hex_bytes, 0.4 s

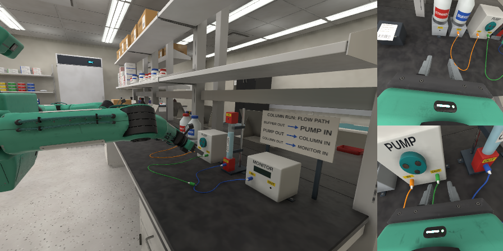R 66 315 932, 72 57 39, 48 1 -88, 37. L -359 200 1177, 79 53 29, 35 0 -94, 43. Base. Camera 1293, 0 18 98, 100 -2 0

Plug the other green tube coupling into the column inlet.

7049A65EF52B7EBA009907FE7FB8058008008009CE800800800
